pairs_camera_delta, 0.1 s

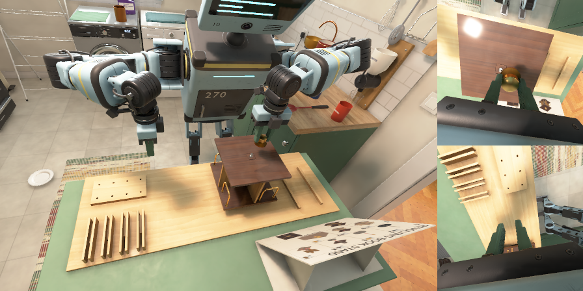R -213 11 650, -13 71 69, -25 -70 67, 22. L 149 -26 708, -13 70 70, 97 -7 24, 31. Base. Camera 749, 13 -70 -70

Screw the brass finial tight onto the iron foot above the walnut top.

R: position x=+0 y=+0 z=+0 | L: position x=-14 y=+10 z=-3 rotation rx=+1.0 ry=-6.6 rz=-6.4 grip=-9
